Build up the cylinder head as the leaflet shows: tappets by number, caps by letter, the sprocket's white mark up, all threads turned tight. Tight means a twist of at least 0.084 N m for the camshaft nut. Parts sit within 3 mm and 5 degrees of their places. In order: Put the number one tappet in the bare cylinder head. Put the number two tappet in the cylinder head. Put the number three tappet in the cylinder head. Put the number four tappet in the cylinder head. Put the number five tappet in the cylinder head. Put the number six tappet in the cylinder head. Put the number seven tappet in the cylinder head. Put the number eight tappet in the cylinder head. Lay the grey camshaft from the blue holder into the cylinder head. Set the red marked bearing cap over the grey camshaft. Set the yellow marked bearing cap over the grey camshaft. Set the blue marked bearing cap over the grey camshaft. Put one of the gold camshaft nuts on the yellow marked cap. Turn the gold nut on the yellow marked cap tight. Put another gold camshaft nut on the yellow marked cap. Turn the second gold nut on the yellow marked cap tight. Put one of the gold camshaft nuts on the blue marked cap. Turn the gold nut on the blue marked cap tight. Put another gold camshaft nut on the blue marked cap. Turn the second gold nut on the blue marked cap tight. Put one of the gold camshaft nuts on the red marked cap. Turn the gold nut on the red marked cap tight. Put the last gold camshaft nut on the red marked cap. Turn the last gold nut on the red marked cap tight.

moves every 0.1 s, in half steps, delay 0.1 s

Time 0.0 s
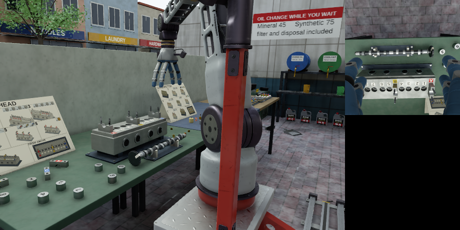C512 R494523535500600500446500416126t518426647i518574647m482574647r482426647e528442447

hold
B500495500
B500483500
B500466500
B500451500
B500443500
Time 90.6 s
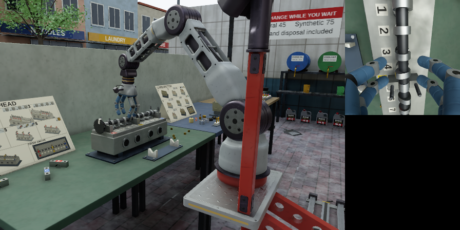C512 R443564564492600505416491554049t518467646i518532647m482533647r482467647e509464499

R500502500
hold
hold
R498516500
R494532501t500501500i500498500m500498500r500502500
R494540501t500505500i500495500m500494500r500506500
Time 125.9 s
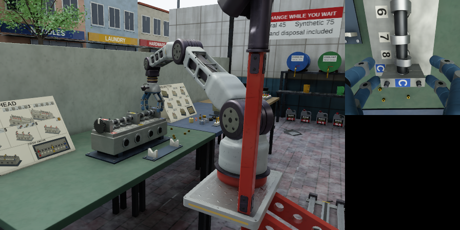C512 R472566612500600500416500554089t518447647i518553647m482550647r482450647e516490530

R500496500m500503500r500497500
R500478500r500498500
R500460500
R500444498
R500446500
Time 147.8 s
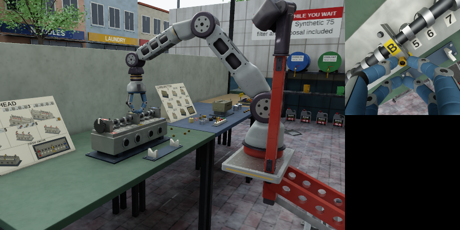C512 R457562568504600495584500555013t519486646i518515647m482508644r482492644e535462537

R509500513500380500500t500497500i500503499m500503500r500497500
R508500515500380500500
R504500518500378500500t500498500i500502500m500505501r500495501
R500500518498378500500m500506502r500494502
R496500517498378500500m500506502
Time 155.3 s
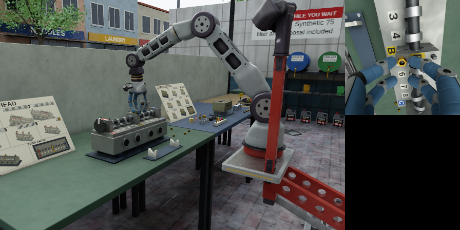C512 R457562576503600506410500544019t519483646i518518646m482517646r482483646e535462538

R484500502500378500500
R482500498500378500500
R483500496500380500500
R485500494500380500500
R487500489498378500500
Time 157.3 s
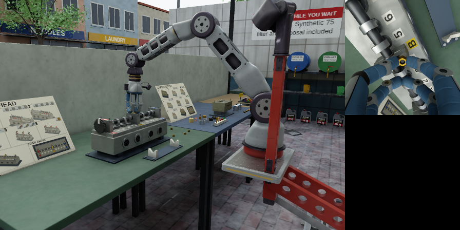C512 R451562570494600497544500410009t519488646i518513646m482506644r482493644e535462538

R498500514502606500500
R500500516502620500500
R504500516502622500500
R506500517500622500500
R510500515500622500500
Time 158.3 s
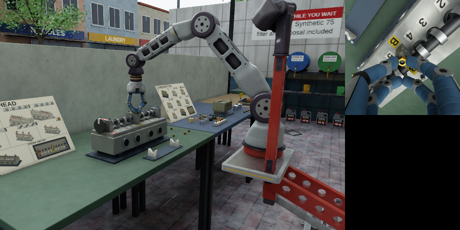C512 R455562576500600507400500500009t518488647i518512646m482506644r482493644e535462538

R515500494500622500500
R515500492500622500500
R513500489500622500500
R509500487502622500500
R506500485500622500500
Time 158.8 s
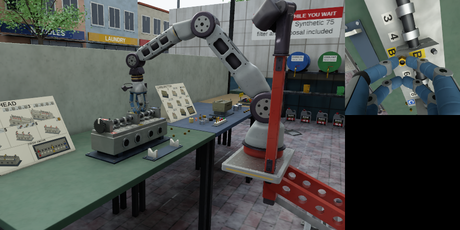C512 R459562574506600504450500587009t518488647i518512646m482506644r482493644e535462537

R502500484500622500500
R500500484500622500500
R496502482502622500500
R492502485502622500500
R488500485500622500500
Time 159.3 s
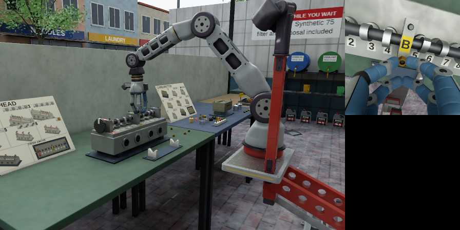C512 R459562570506600497550499587009t518488647i518513646m482506644r482493644e535462537

R487500489500622500500
R485500492500622500500
R483502496502622500500
R482500498502622500500
R486500500500598500500
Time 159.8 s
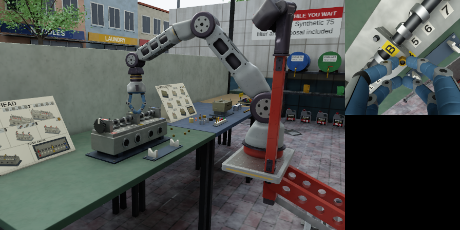C512 R455562568500600493600500499009t518488647i518513646m482506644r482493644e535462537

R492500501500552500500
R498500502500516500500
hold
hold
hold
R508500499500454500500t500505498i499493498m500498499
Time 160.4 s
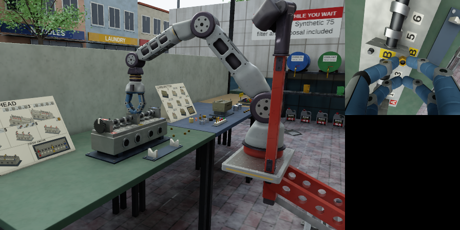C512 R454562568499600493597500476009t518489647i518513646m482506644r482493644e535463538

R514500499500408500500t500502499i500498499m500499499r500501499
R518500502500380500500t500499500i500501500m500501500r500499500
R517500506498380500500
R515500508498380500500t500499500i500501500m500501500r500499500
R513502511500380500500i500501500m500501500r500499500
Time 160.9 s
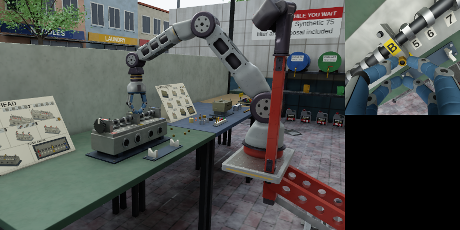C512 R457562569504600494584500554012t518486647i518515647m482507644r482492644e535462538

R511500513500378500500t500498499i500503499m500503500r500497500
R508500515500378500500t500496499i500504499m500504500r500496500
R502500516500380500500t500497500i500502500
R500500516500380500500m500505501r500496501
R496500517498380500500m500506502r500496502
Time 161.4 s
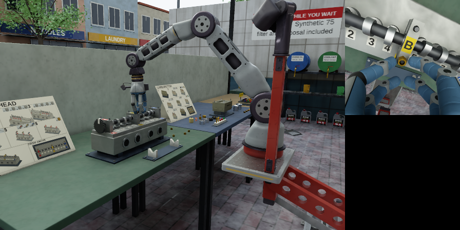C512 R459562572507600501496500600019t518483646i518518646m482511644r482488644e535462537

R494500517498380500500r500496502
R490500515500380500500
R487500511500378500500m500502501
R485500508500378500500r500499500
R485500506500380500500r500499500
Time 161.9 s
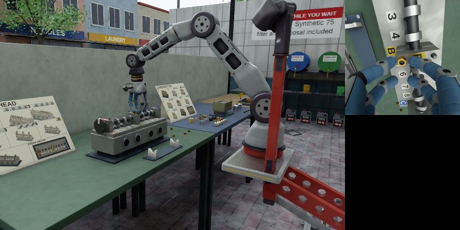C512 R457562576503600506412500547019t518483647i518518646m482516646r482484646e535462538

R484500502500380500500m500501500
R484500498500380500500
R483500494500378500500
R485500492498378500500
R487500489498380500500
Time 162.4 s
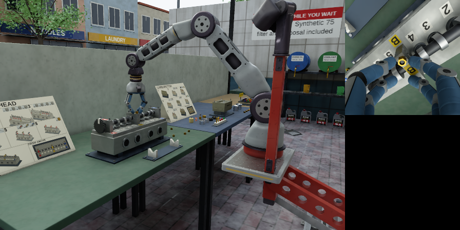C512 R453562576496600506415500447019t518483647i518518646m482517646r482483646e535462537

R491500487500380500500
R494500485500380500500
R496500484500378500500
R500500484498380500500
R502500484498386500500t500502500i500499500m500499500r500501500
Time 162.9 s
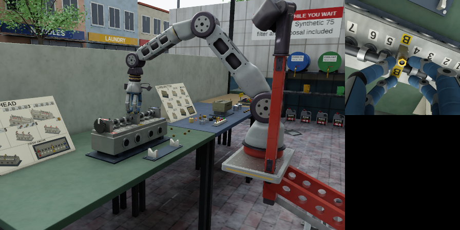C512 R451562572493600500502500400019t518483647i518518646m482517646r482483646e535462537

R501500490500426500500t500505500i500495500m500495500r500504500
R500500496500468500500t500505500
Rt500505500i500495500m500495500r500505500
Rt500501500i500495500m500495500r500505500
Ri500500499m500495500r500505500
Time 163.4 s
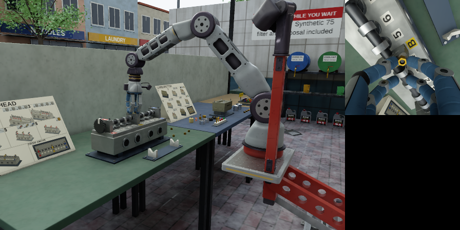C512 R451562570494600497545500410011t518487647i518514647m482512647r482487646e535462538

Ri500500499m500495500r500505500
Rm500495500r500505500
Rm500495500r500505500
Rt500507497i500492497m500493497r500506497
Rt500516493i500479491m500481489r500519489
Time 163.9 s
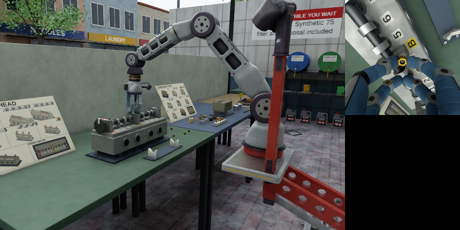C512 R451562570494600497544500410011t518487647i518514646m482506647r482493647e535463538

Rt500524488i500468483m500470480r500530480
R500500500500508500500t500525487i500467481m500469479r500531479
R499500506500548500500t500525486m500469479
R497498512500594500500
R500500516502620500500
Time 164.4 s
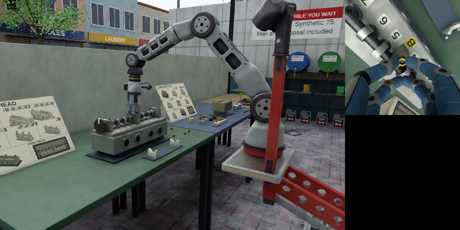C512 R450562571493600499515500401007t518489646i518512646m482504645r482495645e535462538

R504500518502626500500
R508498515500628500500
R510498515500628500500
R513500511500628500500
R515500508502626500500
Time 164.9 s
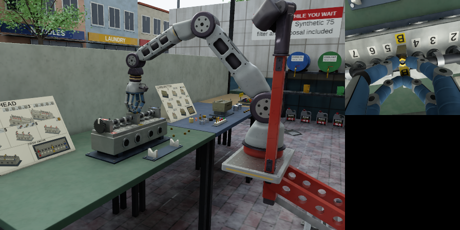C512 R452562576496600506420500441007t518489646i518512646m482504645r482495645e535462538

R517498504500626500500
R516500502500626500500
R518500498500628500500
R515500494500628500500
R513498491500628500500
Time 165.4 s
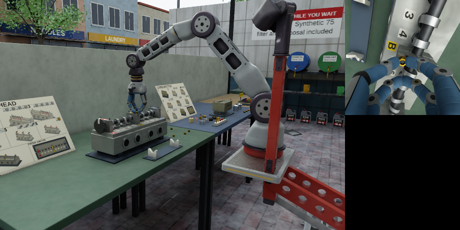C512 R457562576503600506410500544007t518489646i518512646m482504645r482495645e535462537

R513500487500626500500
R508500485500626500500
R506498485500620500500
R501500490500580500500
hold
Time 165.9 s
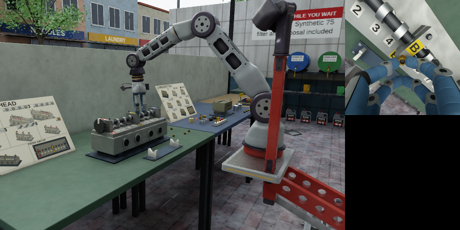C512 R460562573507600501486500599007t516489646i518512646m482504645r482495645e535462538

hold
hold
hold
Ri499468481
Ri498468481
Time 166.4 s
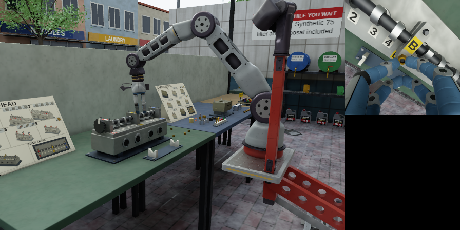C512 R460562573508600500488500599007t516489646i518512646m482504645r482495645e535462538

R494500497502518502500t503524487i498468481
R491500491502556502500i498468481
R489500487502586502500i498468481
R482500486502600502500
R479500488502602504500
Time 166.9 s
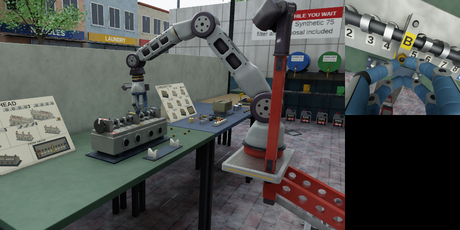C512 R461562570509600497536500593003t514491646i518510645m482504645r482495645e535462538

R475498493502604504500
R474498497505594506500
R476498501502576504500t504515491i500471483m500471481r500530481
R478498504502550504500t503509495i500471483m500468479r500532480
R481498508502524504500r500532479
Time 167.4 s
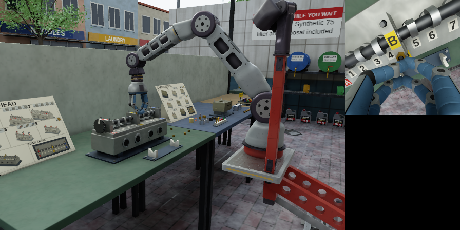C512 R458562567505600493588499547000t515504640i518508644m482505645r482495645e535462537

Rt503510494
Ri500470482r500533479
Rm500467479
Rt502510494
Rt502504497i500477487m500475485r500524485
Rt502491502i500494497m500495495r500505495
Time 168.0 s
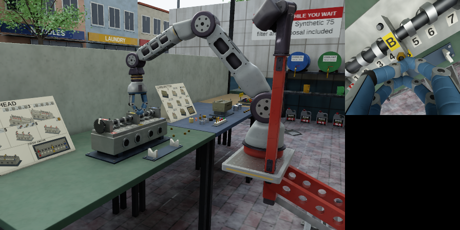C512 R458562567504600493590499543000t515505641i518508645m482505646r482495646e535462537

Rt502481505i500508501m500511500r500489500
Rt502479506i500511502m500513501r500487501
Rt503473508i500512503
Rt503474507i500509502m500507501
Rt504488502i500502500
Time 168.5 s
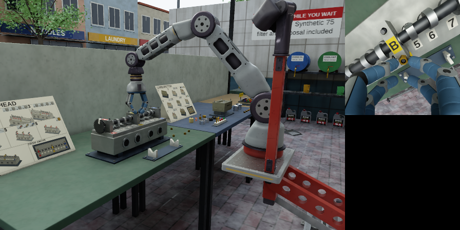C512 R456562568503600494590500544026t517478647i518520647m482517647r482483646e535463538

R500500500t502501500i500499500
Rt501507499
Ri500498500
hold
hold
R500486500
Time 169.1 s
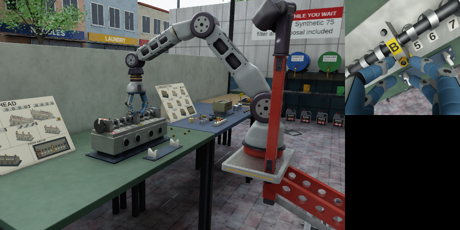C512 R456562568503600494590500544022t519481647i518519647m482518647r482482647e535463537

R500476500
R502484500
R502506500
R502512500
hold
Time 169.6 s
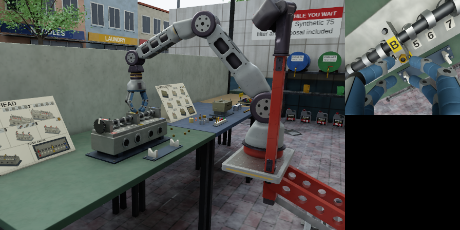C512 R457560568503600494590500544021t519481647i518519647m482518647r482482647e536462537

hold
R502500504500462500500
R507500507498422500500
R507500511498400500500
R507500513500398500500
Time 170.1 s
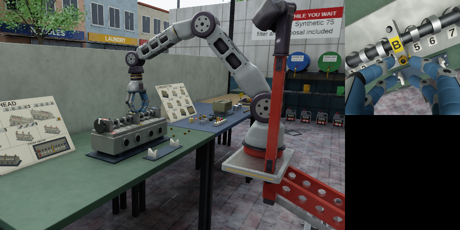C512 R458561569505600495570500571021t519481647i518519647m482518647r482482647e535462538

R505504513500398500500
R505506513500398500500
R501510514500398500500
R500508514500404500500t500502500i500498500m500498500r500502500
R499506508500438500500t500505500i500494500m500495500r500505500
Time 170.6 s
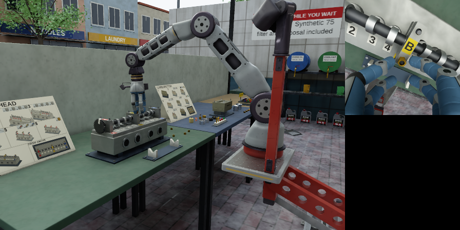C512 R459562573507600501490500599021t519481647i518518647m482518647r482482647e535463538

R500502504500474500500i500499500
Rt500505500m500495500r500505500
Rt499500500m500495500r500505500
Rt500499500m500495500r500505500
Ri500498499m500495500r500505500
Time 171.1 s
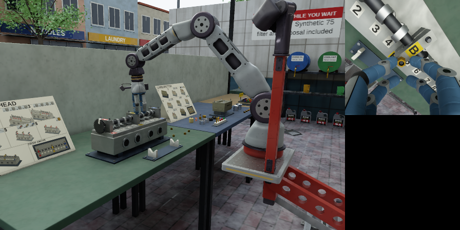C512 R459562573507600502471500596019t518485647i518520648m482512647r482489647e535463538

Rm500495500r500505500
Rm500495500r500505500
Rt500506498i500490497m500494497r500506497
Rt500515493i500477490m500481489r500519489
Rt500523488i500465481m500471480r500529480
Rt500524487i500463479m500469479r500531479
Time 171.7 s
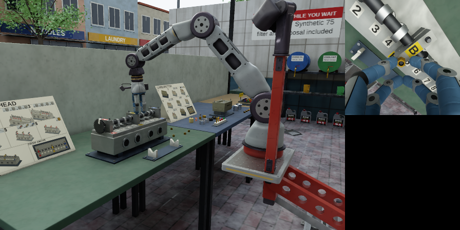C512 R459562574507600502471500596016t519486646i518518647m482505645r482495645e535463538

Rm500470480r500530480
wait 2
Rt499521489i500467482m500474483r500526483
Rt499511495i500479491m500488493r500511493
Rt499500499i500495498m500507500r500493500
Rt499495501i500501500m500513502r500487502
Rt499495501
Rt500495501r500491502
Rt500498500i500500499
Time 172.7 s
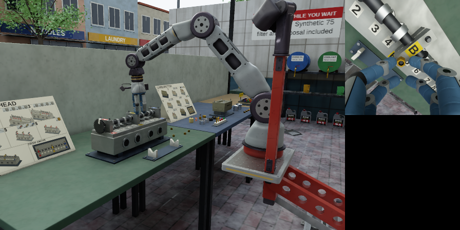C512 R459562573507600502471500596022t518482647i518520647m482516647r482484647e535463538

Ri500499499r500498500
Rt500501500m500501500
Ri500498499
Ri500497499
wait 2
R500484500i500496499
R500474498
R502484498
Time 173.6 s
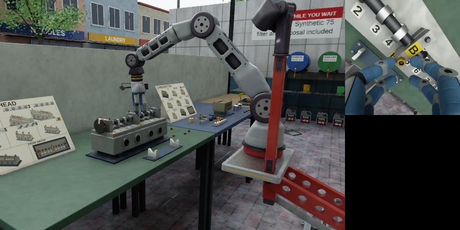C512 R459560573507600502471500596020t518481647i518518646m482518647r482481647e536462537

R502506500i500500501
R502512502i500501501
hold
Ri500501500
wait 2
R500504498
R498510498500498500500t500502500i500498500m500498500r500502500
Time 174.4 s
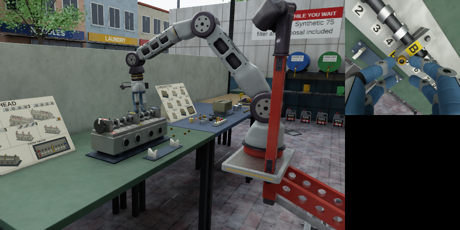C512 R459561573507600502471500596021t518481647i518518647m482518647r482481647e535462537

Rt500505500i500494500m500494500r500505500
Rt500505500r500505500
Rt500505500i500495500m500494500r500505500
Rt500505500i500494500m500494500r500506500
Rt500501500i500497500m500494500r500505500
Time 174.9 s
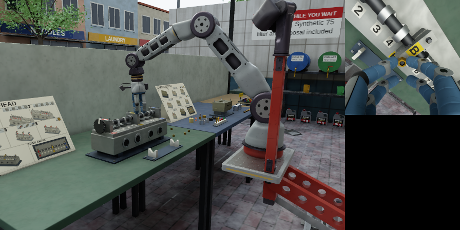C512 R459562573507600502470500595011t518486647i518514647m482512647r482487647e535462537

Ri500499500m500494500r500506500
Rt500500499m500494500r500506500
Rt500503499i500496499m500498499r500502499
Rt500512495i500483493m500486493r500513493
Rt500521490i500471485m500475484r500525484
Rt500526486i500464478m500468478r500532479
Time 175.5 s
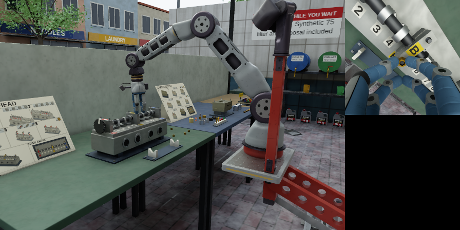C512 R459562573507600502470500595007t518489646i518511647m482504645r482495645e535462537

hold
Rr500530480
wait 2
R502500498500518500500
R504500496500536500500
R504500496500538500500
R504502498500528500500
R504502498500516498500
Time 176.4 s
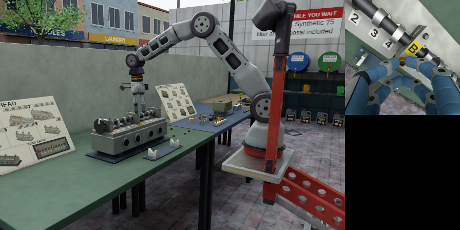C512 R459562572507600501490500599007t518489646i518511647m482504645r482495645e535462537

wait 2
Rt501519490i500473485m500476485r500523486
Rt500507497i500490496m500491496r500509496
Rt500499500i500500501m500500501r500500501
Ri500501500m500501500r500499500
hold
